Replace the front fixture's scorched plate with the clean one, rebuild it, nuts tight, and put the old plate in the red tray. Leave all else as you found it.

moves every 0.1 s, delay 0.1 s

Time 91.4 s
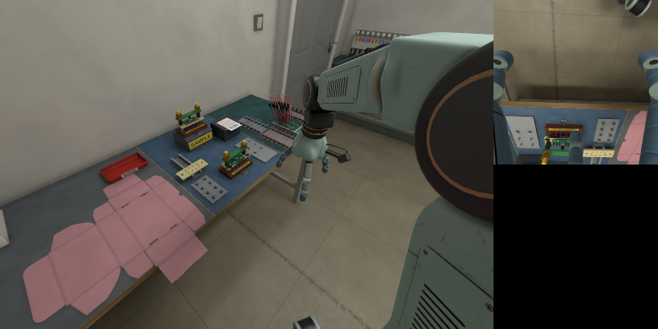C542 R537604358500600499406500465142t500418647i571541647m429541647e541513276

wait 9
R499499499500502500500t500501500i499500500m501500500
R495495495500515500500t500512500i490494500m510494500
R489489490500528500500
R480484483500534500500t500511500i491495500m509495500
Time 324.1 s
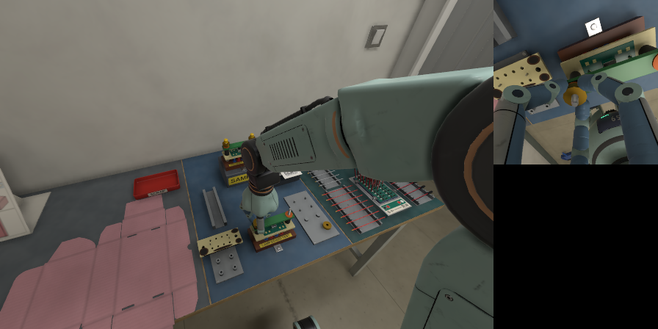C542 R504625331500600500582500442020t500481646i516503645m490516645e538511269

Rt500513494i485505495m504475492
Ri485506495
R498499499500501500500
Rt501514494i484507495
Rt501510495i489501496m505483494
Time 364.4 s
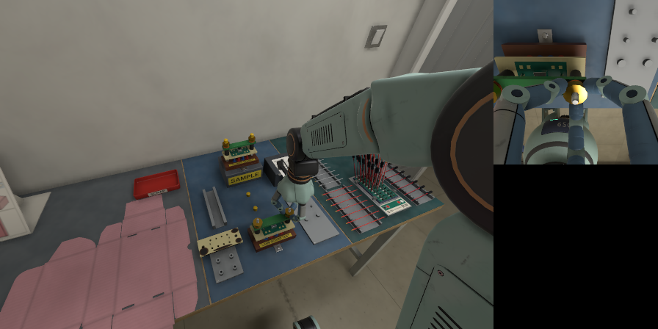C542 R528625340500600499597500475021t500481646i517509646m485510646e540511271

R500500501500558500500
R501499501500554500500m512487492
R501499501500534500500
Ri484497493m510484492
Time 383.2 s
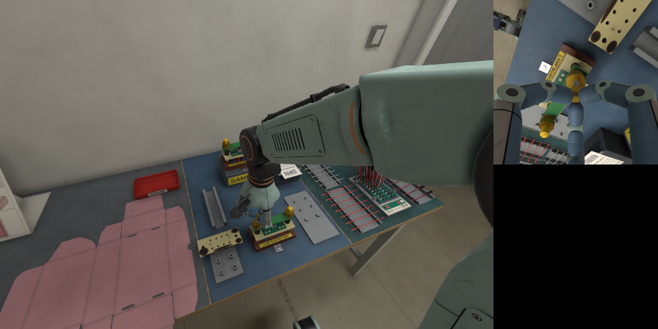C542 R504618331500600500463500593009t500488633i511506633m489507633e540510265

R500507500t500519484i475486473m525485474
R500508500
R500508500
R500508500
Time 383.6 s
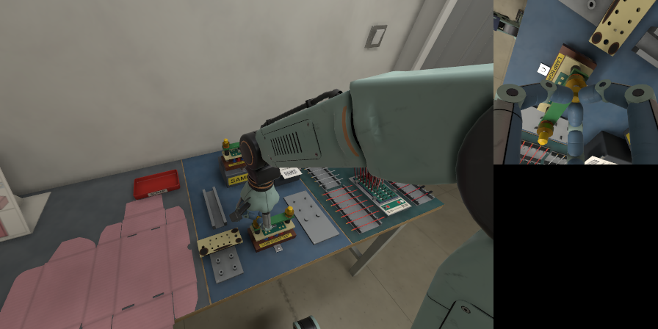C542 R504621331500600500463500593009t500488633i510506633m488506633e539510267

R500508500
R500511500
R500512501
R501512501
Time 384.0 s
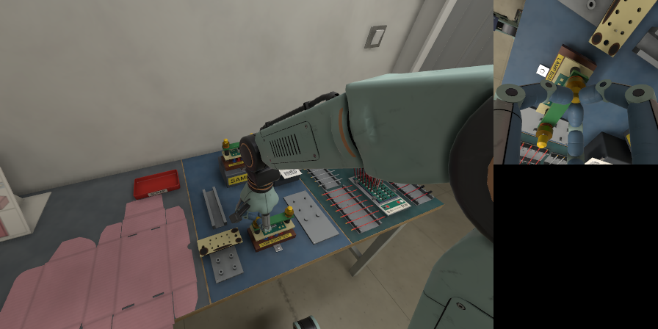C542 R504622331500600501463499593009t500488632i511506632m488507632e538511268

hold
Ri475485475m525486475
hold
R501510500
R501504500
R501498500
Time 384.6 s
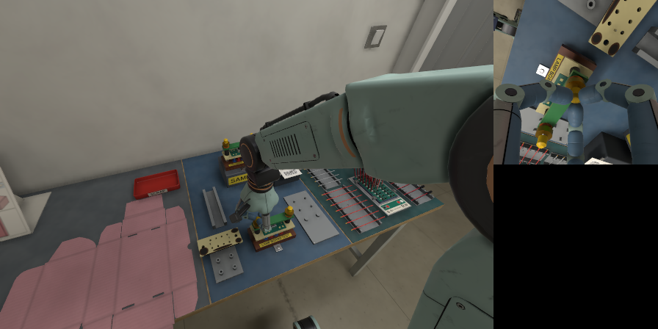C542 R504622331500600501463499593010t500488631i511506632m488507632e539511268

R501497500
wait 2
Rt500511492i485491488m515492488
Rt500499500i499500500m501500500
R501499500t500498500i502501500m498501500
R501497500t500495500i504502500m496502500
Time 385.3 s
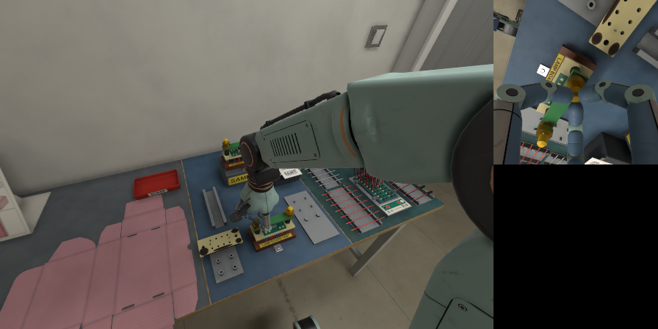C542 R504622331500600500463500593009t500488633i510506633m489506633e539511267

R501490500t500489500i510506499m490505500
R499482500t500480503i519511503m482511504
R492483500t500479509i526515513m474515514
R486487499t500469513i529517513m472516512
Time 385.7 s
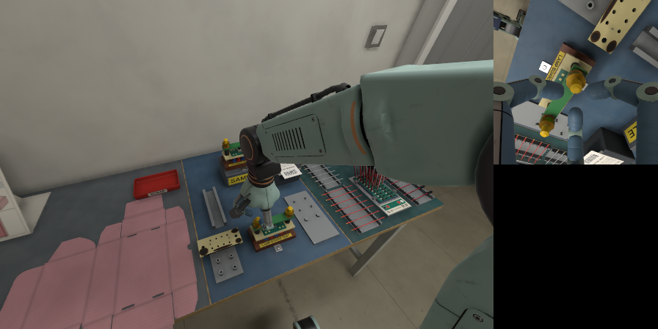C542 R504617331500600500463500593037t500473634i523513634m477513635e540510265

R481493499m479512509
R478498499
R477500499
R476501499t500498500
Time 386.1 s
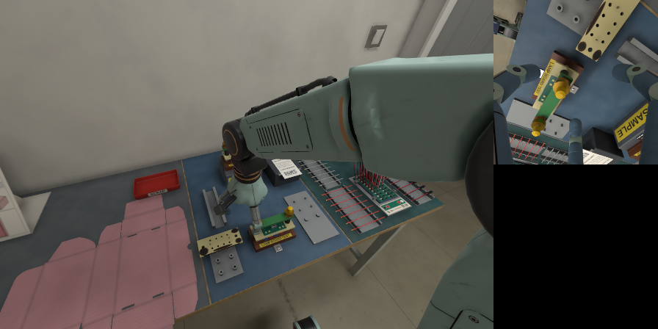C542 R495614330501600500463500593092t500447647i547527646m453527647e539510266

R476501499t500498500
R477503499
R479506499500501501500
R480510499
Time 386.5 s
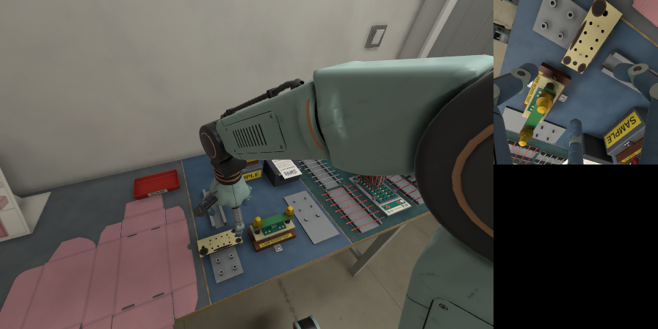C542 R485615330501600500463500593094t500445647i548528646m452527647e535512270

R482514499
R485517499
R488520500
R491521500
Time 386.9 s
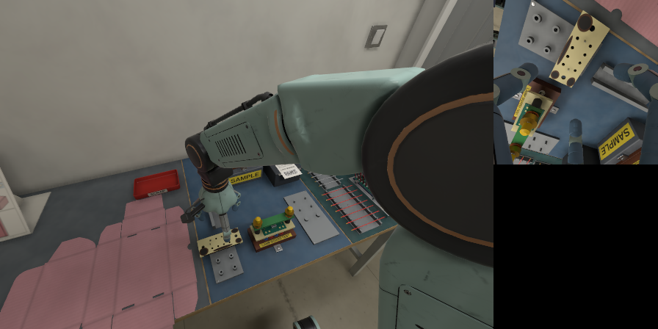C542 R478622329500600500464500593094t500445647i548528646m452527647e530514275

R493522500
R495523500
R497523500
R498522500
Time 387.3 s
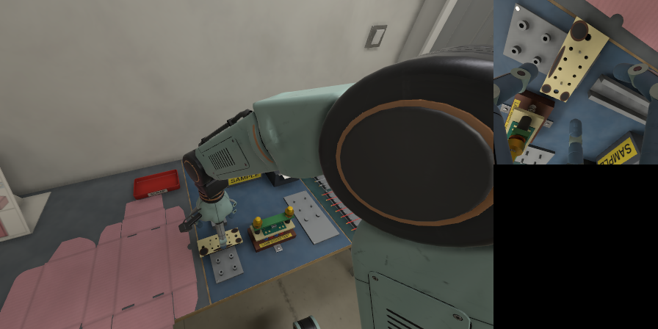C542 R475631329500600500464500593094t500445647i548528646m452527647e526517279

R499521499
R499517500500500500500
R500510500
hold
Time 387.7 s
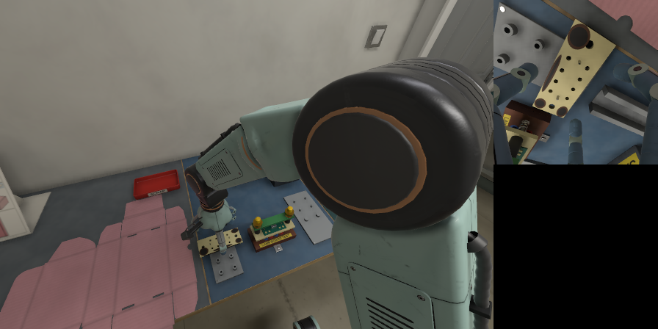C542 R474639329500600500464500593094t500445647i548528646m452527647e522519283

hold
R500500500
R500501500t500504500i497498501m503498500
R500504500t500509499i488493499m511494499
R500508500t500503500i497498500m503498500
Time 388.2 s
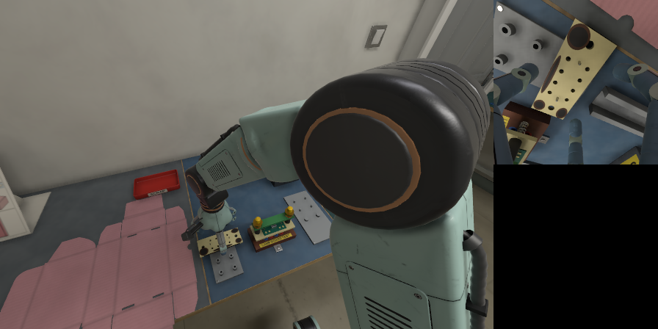C542 R475640329500600500464500593094t500445647i547528646m452527647e522520283

R500510500t500512499i484491498m515491498
R500510500t500498500i504502500m497502500
R500507500t500497500
R499504500
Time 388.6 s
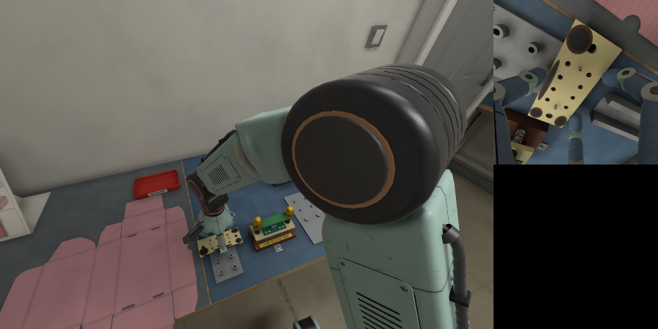C542 R475644329500600500464500593070t500455646i536521646m463521646e520521285

hold
hold
hold
R501500500t500506500i495497500m505497500
Rt500511496i491495497m509495496
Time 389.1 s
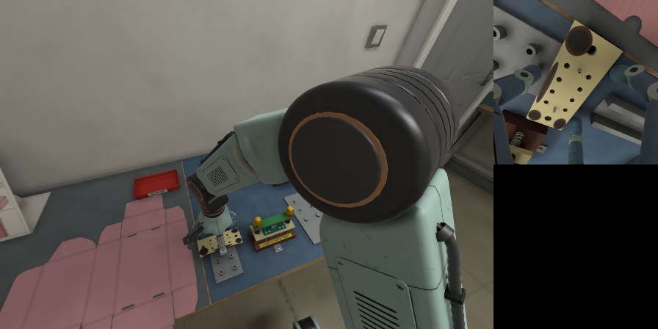C542 R474645329500600500464500593086t500449646i544526646m456525646e520521285

Rt500503500i496498500m504498500
Rt500509499i489494499m510494499
Rt500509500i490494498m510494499
Rt500510498i490493497
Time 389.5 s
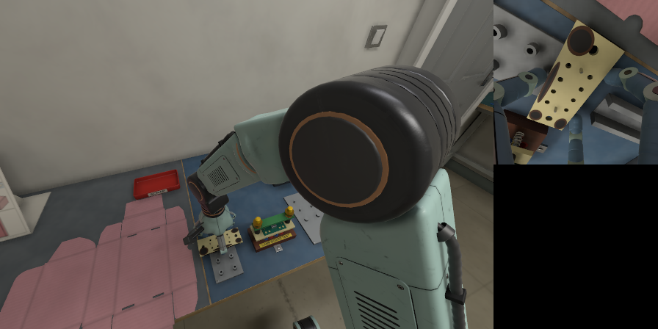C542 R475645329500600500464500593069t500456646i536522645m464521646e520521285

hold
Rt500508498i497495498m504495498
Ri498495499
Rm502494498
